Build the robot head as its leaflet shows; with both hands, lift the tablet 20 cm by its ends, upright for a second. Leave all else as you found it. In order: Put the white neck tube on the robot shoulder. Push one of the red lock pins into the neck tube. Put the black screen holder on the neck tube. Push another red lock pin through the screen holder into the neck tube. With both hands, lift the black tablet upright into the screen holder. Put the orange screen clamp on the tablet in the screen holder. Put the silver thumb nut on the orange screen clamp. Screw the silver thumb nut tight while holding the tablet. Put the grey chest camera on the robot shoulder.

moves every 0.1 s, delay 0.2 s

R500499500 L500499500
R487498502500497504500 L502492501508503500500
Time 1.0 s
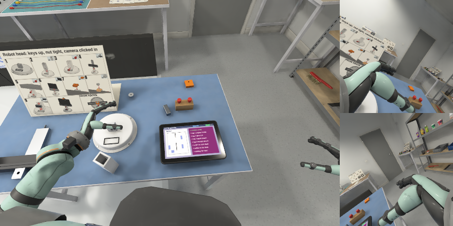C557 R598608286428529563567506574081t513490603i518589604m503590605e587606174 L455607318590522539539505408080t513510603i518411604m503411605e394605214

R467497506499494509500 L505481502520509500500
R455497508498492512500 L506477503526513501500
R452497508498490512500e497508508 L506478502528514501500
R452498509498489511500e497510512 L508480499527516501500
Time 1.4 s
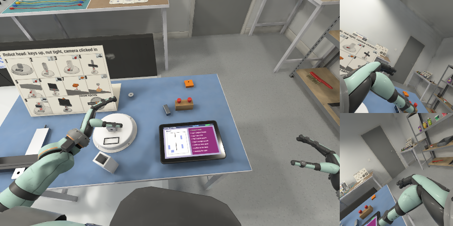C557 R588608288422523558562513578081t513490603i518589604m503590605e586607174 L456602319593515534530523408080t513510603i518411604m503411605e388601218

R453499509498488509500e499509514 L509482495526519502500
R453500508498487507500e501510517 L509485492525521503500
R452501508498487505500e502511520 L508489490523522503500
R452503508498486503500e502512523 L507494488521524505500
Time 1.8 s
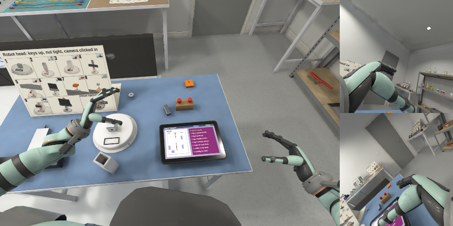C557 R566607291411511543545524586081t513490603i518589604m503590605e585611179 L460594317599507514506560420080t513510603i518411604m503411605e376588237

R452504508498486501500e500513526 L506498487519525507500
R453506508498486499500e498513529 L504502486517526508500
R453507508499485498500e497513531 L503505486516526510500
R454509508500486496500e495512533 L501508487515526512500
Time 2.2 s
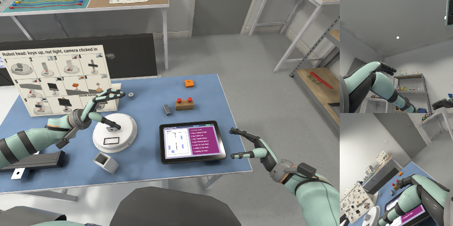C557 R544609294403509524526528593081t513490603i518589604m503590605e585616188 L463593310597516481476580446080t513510603i518411604m503410605e374581253

R454511508501486494500e492512533 L499512487513526514500
R454512508502487492500e489511534 L497515488511526516500
R454513507503487491500e487509533 L495516489510526518500
R455515507504487490500e485508532 L492518490509524521500
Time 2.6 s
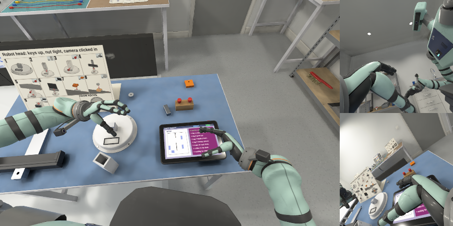C557 R523614297401515503507526596081t513490603i518589604m503590605e582622202 L462599303578539452446581479080t513510603i518411604m503410605e376576266

R455517507505488489500 L490520493507523523500m500501500
R455518507506489488500e489503534 L489521495505522524500t500496501i500502501
R456518506507490488500e495500537 L488521497505520525500t500484504i500510503m500506501
R457520506507490487500e499497541 L487520499504517527500t500496501i500504501m500505500
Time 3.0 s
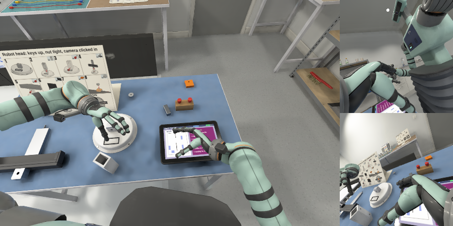C557 R500624301407533485491519598081t513490603i518589604m503590605e574625220 L456610299535567434419557515080t513510604i518411604m503411605e381570280

R458521506508490487500e495496543 L486519500502515529500t500490502i500508502m500506500
R458521506510491487500e492493544 L484519502502513530500t500503499i500498499m500501500
R457521506510491486500e490490547 L484519503502512530500t500500499i500498499m500504500
R458522506511491486500e481489542 L489512502502508522500i500496498
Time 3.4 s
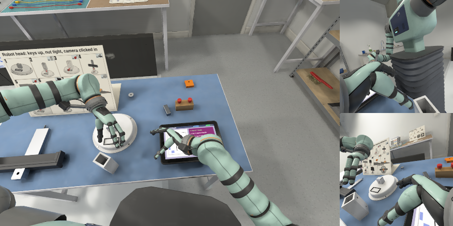C557 R483633303416550477480511597081t513490603i518589604m503590605e573624233 L448619299494574433409524535069t513501606i518421607m503417605e385567287

R458522506512491487500e470491531 L496504501502503510500
R469515503509494490500e473494518 L500499499501501502500t500500499i500497498
R487505500504498495500
Lt500494501m500502500
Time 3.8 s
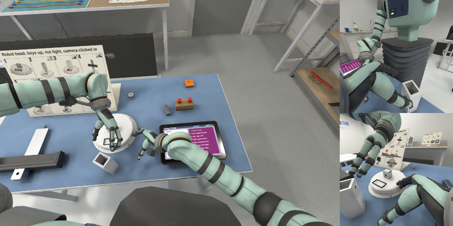C557 R465643305431568476468501595081t513490603i518589604m503590605e564620250 L443624300469571436410500543069t513502605i517421607m504420605e390565293

Lt500480501i500506501m500507500
Lt500501500i500496498m500499500
Li500495498m500498500
L500499498
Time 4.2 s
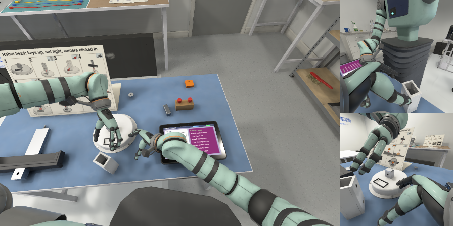C557 R463644306433571477467500595081t513490603i518589604m503590605e561620252 L443624300469571437410500544055t513492606i517425608m504424605e390565293

R500498499 L501498497
Li501496498
Li501495499
R501498499 Lt500488501i500499500m500504500
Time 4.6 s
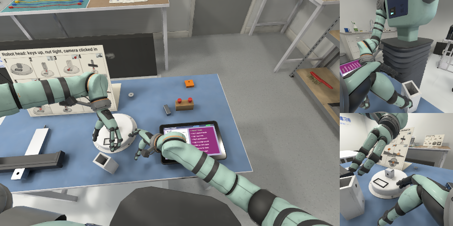C557 R463644306433571477467500595081t513490603i518589604m503590605e561620252 L444624300469571437410500544067t513501605i517421607m504420605e390565293

Lt501475499i500509501m500508499
L500501497t502467497i499517502m500511499
L499511492t500510499i500498498m500496500
L497520488i500492497
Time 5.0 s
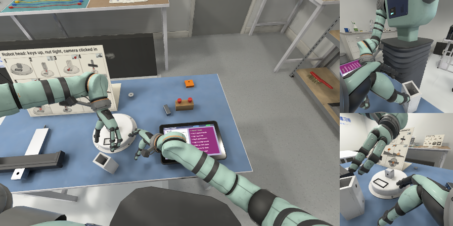C557 R463644306433571477467500595081t513490603i518589604m503590605e561620252 L443624299469571436410500543040t514481605i517428608m504428605e390566293

L497523486
L497523486500501500500
L497517488
L497510490
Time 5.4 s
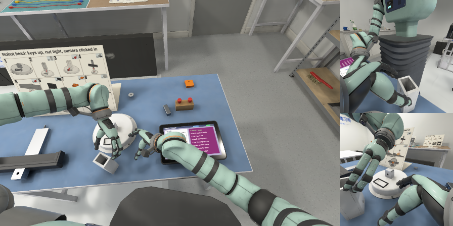C557 R463644306433571477467500595081t513490603i518589604m503590605e561620252 L442633295469571436410500544066t513499605i517421605m504421605e390569291

L498504494
L500500498
Li500501500m500501500
Lt500494500i500507500m500506500
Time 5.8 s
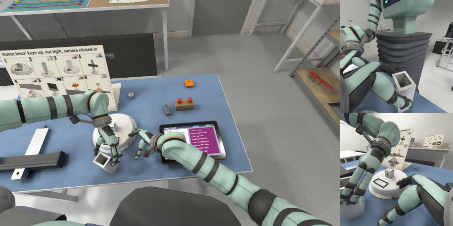C557 R463644306433571477467500595081t513490603i518589604m503590605e561620252 L441638292469571436410500544068t513501605i517420605m504420605e389572289

Lt500489500i500512500m500512500
Lt500489500i500513500m500512500
Lt500489500i500512500m500512500
Lt500491500i500505500m500505500
Lt500493499i500504499m500502499
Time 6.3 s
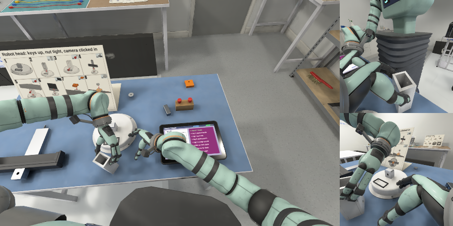C557 R463644306433571477467500595081t513490603i518589604m503590605e561620252 L441638292469571436410500544047t513492605i517432605m504431605e389572289

Lt501476496i500514498m500506498
Lt503462489i500524494m500512496
L501489499t504460487i499527493m500514496
L501474499t504459485i499529491m500517495
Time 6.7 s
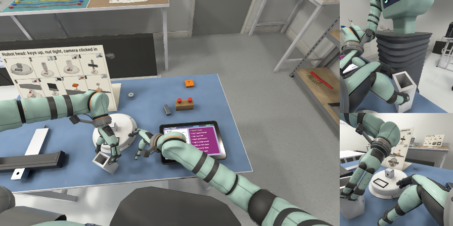C557 R463644306433571477467500595081t513490603i518589604m503590605e561620252 L441638292469571436410500544044t513490605i518433605m503433605e389572289

L500466507500496500500m500517496
L498466519500492500500
L496472530500488500500m501516496
L495479539500484500500t504462487i500527492m501515496
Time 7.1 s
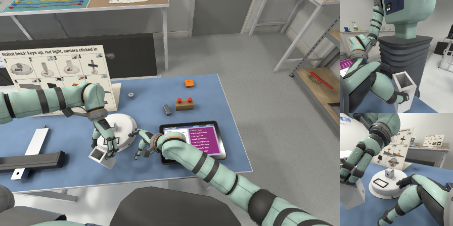C557 R463644306433571477467500595081t513490603i518589604m503590605e561620252 L441627295471571436409500541043t513489605i517434605m503433605e387567289

L494483543500483500500t503466490i500524494m501514497
L494483544500483501500t503469492i499522495m500513497
L495484544500482501500t502472493i498520496m500512497
L495485544500482500500t502474494i499518496m500511497
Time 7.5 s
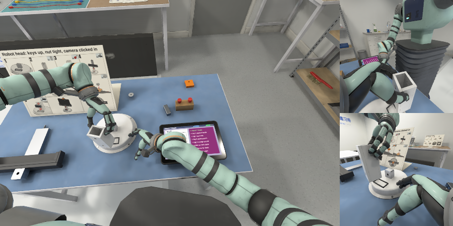C557 R463644306433571477467500595081t513490603i518589604m503590605e562620251 L438618312488571430402500518043t513489605i519434605m504433605e387562290

L496495534500486500500t502475495
L497511519501492501500t502474494
L499513507501497501500t503469492i499521495m500512497
L501506501t503465490i499523494
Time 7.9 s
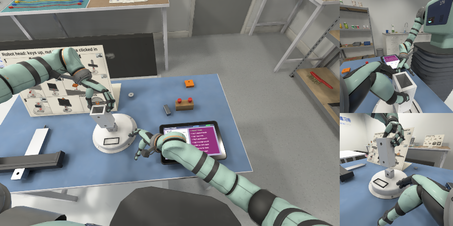C557 R463644306433571477467500595081t513490603i518589604m503590605e561620251 L437615329504570429400500494043t513490605i518434605m503434605e391563295

Lt504461487i499526493m501514496
L501498498t504460486m501515496
hold
L501502499499500500500t504461487
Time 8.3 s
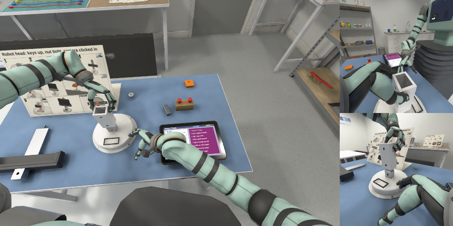C557 R463644305433571477467500595081t513490603i518589604m503590605e562620251 L436618331505571429400500493043t513489604i517434605m503434605e393565296

L502507500498499500500t503462488m500514497
L502509500t503464490i501525494
L501509499t502467491i501522495m501512497
L501505498t502470492i500520495m501511497
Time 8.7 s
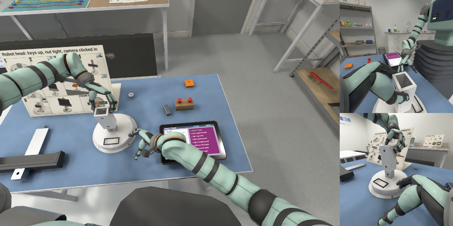C557 R463644306433571477467500595081t513490603i518589604m503590605e562620251 L437621331505569428400500492043t513489604i516434605m503434605e394566296

L501501498t502472494i499518496m501510498
Lt502474495i499517497m500510498
Lt502473494i500518496
Lt502472493
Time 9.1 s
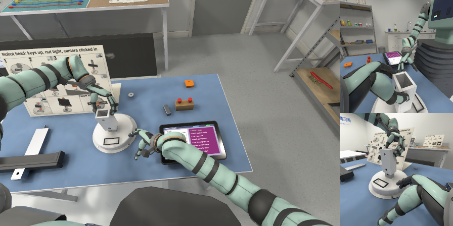C557 R463644306433571477467500595081t513490603i518589604m503590605e561620251 L437623331505569428400499492043t513490604i518434605m504434605e395568297

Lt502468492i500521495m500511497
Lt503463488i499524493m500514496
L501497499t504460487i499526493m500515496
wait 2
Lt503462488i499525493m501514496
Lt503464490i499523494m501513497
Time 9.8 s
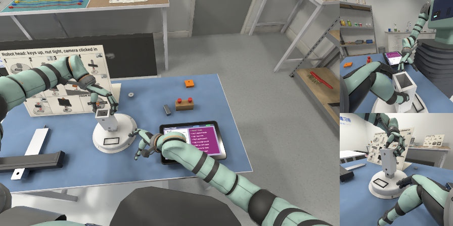C557 R463644306433571477467500595081t513490603i518589604m503590605e561620251 L437623331505569428400499492043t513490605i518435605m503434605e395568297

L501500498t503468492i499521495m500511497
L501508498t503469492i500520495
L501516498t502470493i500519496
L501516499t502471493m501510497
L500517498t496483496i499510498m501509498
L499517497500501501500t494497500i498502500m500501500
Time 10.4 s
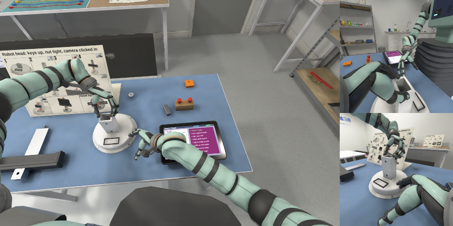C557 R463644306433571477467500595081t513490603i518589604m503590605e561620252 L437626331506569428400500492034t519484604i518440605m503435605e397570298

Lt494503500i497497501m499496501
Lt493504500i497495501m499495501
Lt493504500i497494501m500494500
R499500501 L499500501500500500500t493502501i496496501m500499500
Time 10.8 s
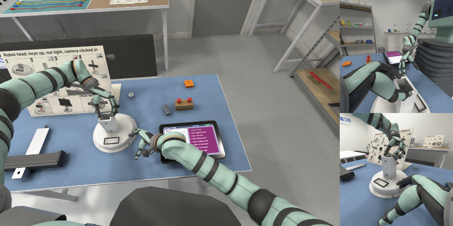C557 R463644307433571477467500595081t513490603i518589604m503590605e561620253 L437627333506568427400501493036t522487604i521442604m504436605e399571301

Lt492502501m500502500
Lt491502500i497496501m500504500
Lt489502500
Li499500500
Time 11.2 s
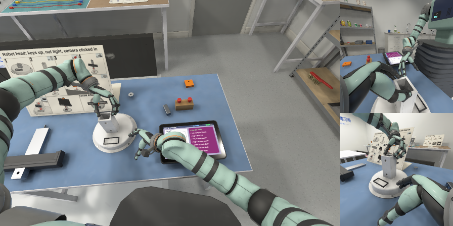C557 R463644306433571477467500595081t513490603i518589604m503590605e561620252 L437627332506568427400501493040t523488604i518437605m503433605e399570300

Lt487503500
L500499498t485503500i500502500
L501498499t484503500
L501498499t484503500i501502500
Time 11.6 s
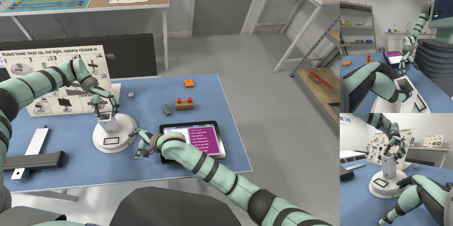C557 R463644306433571477467500595081t513490603i518589604m503590605e561620252 L437627332506568427400500492040t522488604i517436605m503435605e399570299

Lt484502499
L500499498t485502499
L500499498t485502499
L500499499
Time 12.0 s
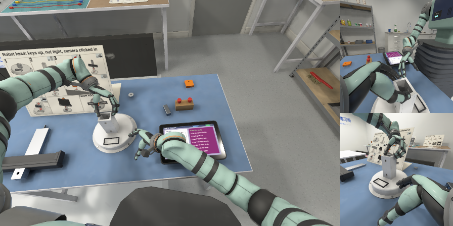C557 R463644306433571477467500595081t513490603i518589604m503590605e561620252 L437626332506568427400500492040t517489605i518438605m503435605e398570299

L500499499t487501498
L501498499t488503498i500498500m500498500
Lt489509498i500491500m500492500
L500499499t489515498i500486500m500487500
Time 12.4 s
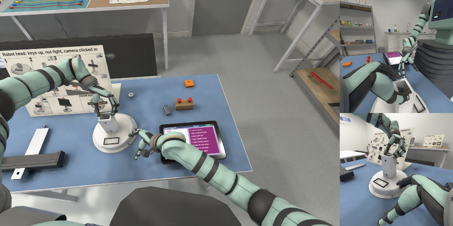C557 R463644306433571477467500595081t513490603i518589604m503590605e561620252 L437625332506568427400500492040t513489605i518438605m503435605e397569299

L500499499t490516498i500486500m500488500
Lt492513498
Lt506501501
Lt510496502
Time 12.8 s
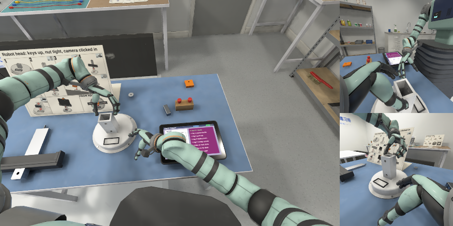C557 R463644306433571477467500595081t513490603i518589604m503590605e561620252 L437625331506568427400500492064t503501603i518425605m503424605e397569298

Lt510494502
hold
R505496501 L501495500t503499500i500499500
R519484509501501498500 L500486507t501500500
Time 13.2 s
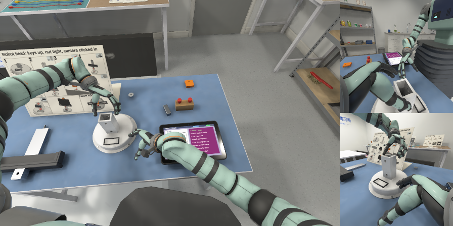C557 R463644306433571477467500595081t513490603i518589604m503590605e561620251 L437625331506568427400501493068t510502604i518422605m503421605e397569298

R533473516501502495500 L500477514t501501500i500499500m500499500
R539470519501503494500e532484523 L500473517t500501500
R540469519501503495500e535480526 L500475515m500499500
R540470519501503495500t500508502i500495501m500497500 L500485508
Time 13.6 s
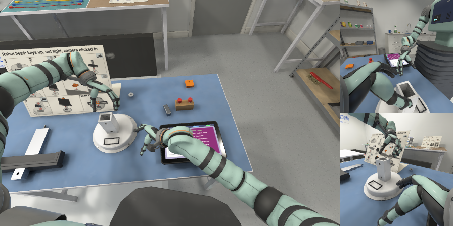C557 R471638310435573479469500595081t513490603i518589604m503590605e567618254 L437619335506568427400501493067t513501604i518421605m503421605e399566300

R540472520501503494500t500502501i500498501
R541474520501502494500t500506501i500496501
R543477521502502495500t500517503i500488503m500492501
R544480522502502495500t500503500i500496500m500495500
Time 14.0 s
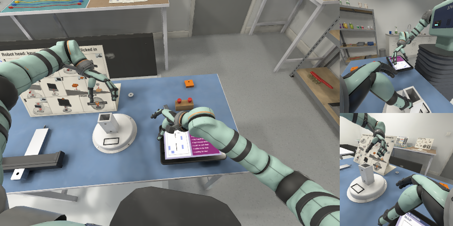C557 R489626319441579483474501597080t513494604i518586605m503588605e580610262 L436613339506568427400501493068t513501604i518421605m503420605e401563303

R545483522501503495500t500507501i500496501m500498500
R546487523501503496500t501517500i499490501m500496500
R546490523501502495500t500498499i500504498
R546492522501502495500t500495498i500502497
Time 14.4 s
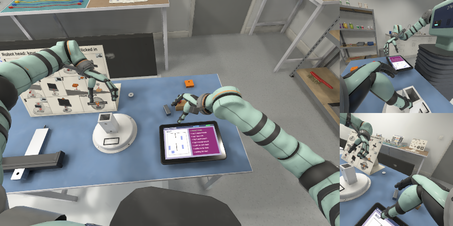C557 R508618329446584487478501598066t513501606i518578607m503582606e593601266 L437613339506568427400501493068t513501604i518421605m503420605e402563303

R547494523501503495500t499491498i501504497m500496500
R547497523501503496500t500498499m500496500
R547497523501502496500t500505500i500494499m500493500
R546497523501502495500t500504500i500496500m500495500
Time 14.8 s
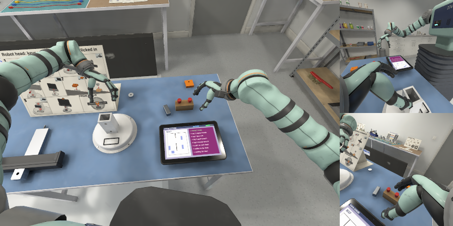C557 R529615340452587490482501598062t513502605i517576606m504578606e603593267 L436613339506568427400501493068t513501604i518421605m503420605e401563303

R546498522502502495500t500507500i500493500m500493500
R546498522502503496500t500510500
R542498520501503496500i500495500m500495500
R524499511t500503500i500495500m500495500
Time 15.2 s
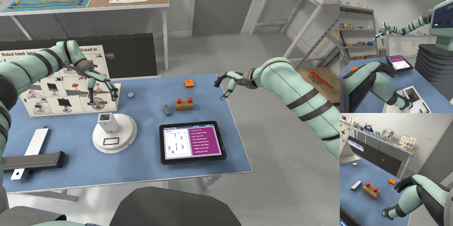C557 R550614350458590493484500599052t513506605i518571605m504571606e609587266 L436613339506568427400501493068t513501604i518421605m503420605e401563303

R507498503t500501500i500498500m500498500
R500498499t501512498i500491499m500494499
Rt500502500i500499500m500498500
Rt500509498i500493499m500495499
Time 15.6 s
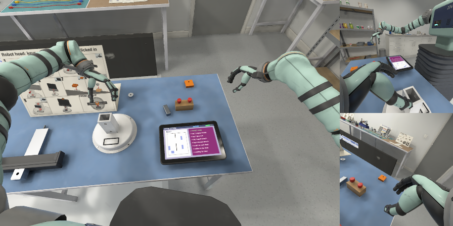C557 R562614356461592495487500599039t513513605i518565605m504565606e610584267 L436613339506568427400501493068t513501604i518421605m503420605e401563303

Rt499495500i500503500m500501500
B499502506
B497509520
B494516537
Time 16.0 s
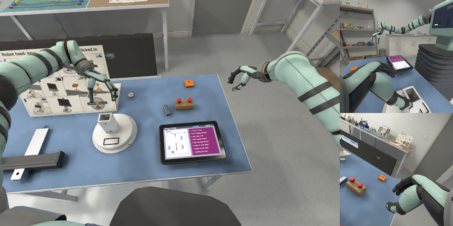C557 R562614356461592495487500599028t513520604i518560605m504562605e610584267 L436613339506568427400501493068t513501604i518421605m503420605e401563303

B492521550
B491523556
B491522553
B493518542
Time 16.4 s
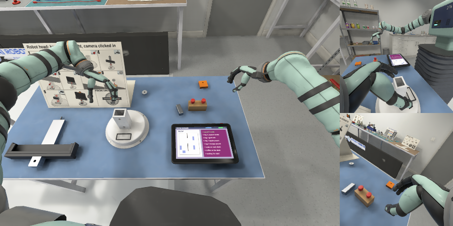C557 R561614356461592495487500599036t512515604i518564605m504564605e608584267 L436613339506568427400501493068t513501604i518421605m503420605e400563302

B496510525
hold
hold
hold
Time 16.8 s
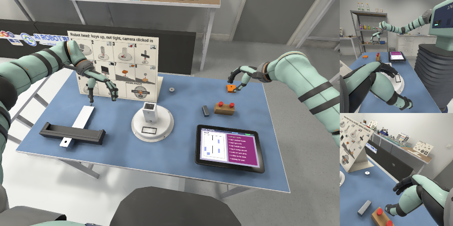C557 R563614356462592495487500599036t512515604i518564605m504564605e612584268 L438613339507568427400501492068t513501604i518421605m503420605e404563303

hold
hold
hold
hold
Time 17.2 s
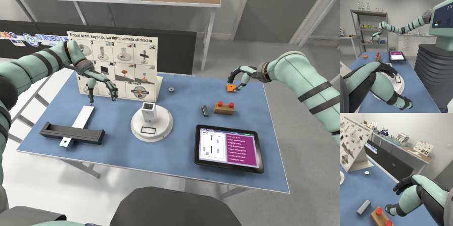C557 R561614356461592495487500599036t512515604i518564605m504564605e609584267 L436613339506568427400501493068t513501604i518421605m503420605e401563302

hold
R502511499
R501523499
R501527499
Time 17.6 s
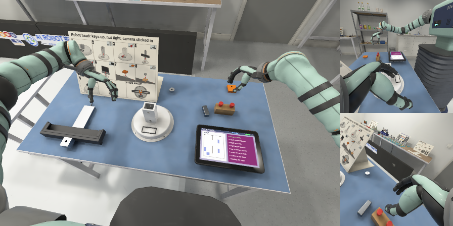C557 R562614356461592495487500599036t512515604i518564605m504564605e610584267 L436613339506568427400501493068t513501604i518421605m503420605e401563303

R501525498
R500514498
R501504499
R500499499
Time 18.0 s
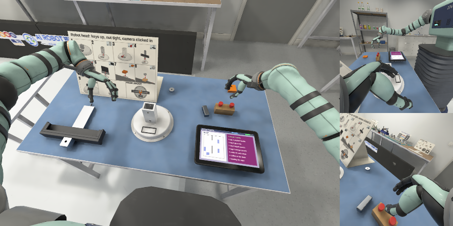C557 R562626356461592495487500599036t512515604i518564605m504564605e607589266 L436613339506568427400501493068t513501604i518421605m503420605e401563303

hold
R500500499 L503500498501500498500
R498511499 L514507496507498488500
R496524498 L527514493513496478500
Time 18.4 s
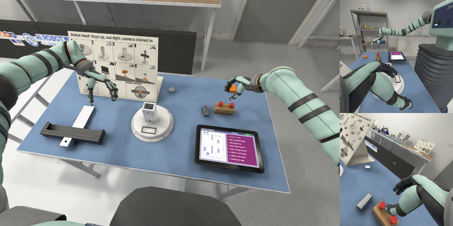C557 R562627356461592495487500599036t512515604i518564605m504564605e607590266 L436613339506568427400501493068t513501604i518421605m503420605e401563303

R495528498 L531515493515494474500
R495527498 L531513495516491474500
R495521499 L530510498515487475500
R495514498t500503500i500498500m500497500 L528507500514484476500
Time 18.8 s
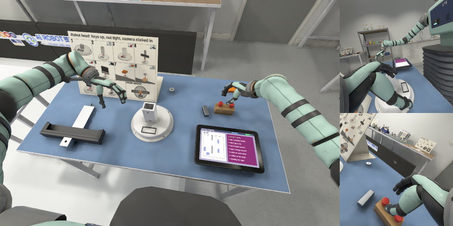C557 R560636356461592494487500599036t512515604i518564605m504564605e604594265 L447619338529574439405529490068t513502604i518420605m503420605e397572297

R497507498t500509500i500492500m500492500 L524504503513480478500
R500499499t500512500i500489500m500488500 L519502506511476480500
R501482499t500511500i500489500m500489500 L512502508507473483500
R499467498501499499500t501501500i500499500m500499500 L507502510504471486500
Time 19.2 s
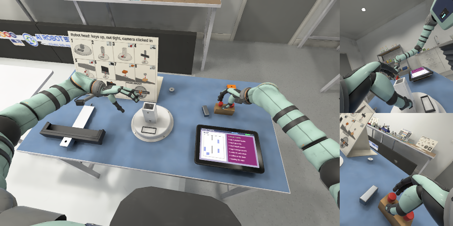C557 R558644356461592495487500599027t512519604i518559605m504559605e601597265 L461623340569566471428566478068t513502604i518420605m503420605e393588283

R490465493504496496500t501505499i500496499m500498499 L500504510501469490500
R480471488508494492500t500501500i500497500m500498500 L493508509497468494500
R470485483511491489500t500503500 L486514505492469497500
R463498479513488486500t500499500i500501500m499500500 L481519500488470499500
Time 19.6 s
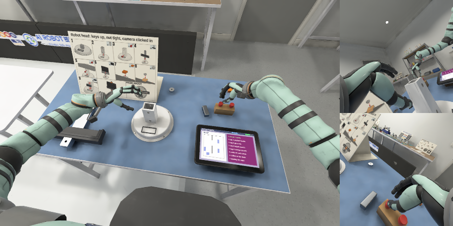C557 R557633355464593496484498599015t513526604i518554605m504553605e604594265 L464624346584553503453578458068t513502604i518420605m503420605e392598271

R460504477515486485500t500505499i500497499m500498499 L479524493484473502500
R460505477515486485500t500500501i500499500m500499500 L478528485479477504500
R460505477515487485500t500501500i500499500m500499500 L480530476476481506500
R461505477515487485500t501505498i500496499m500497499 L483529472477485506500
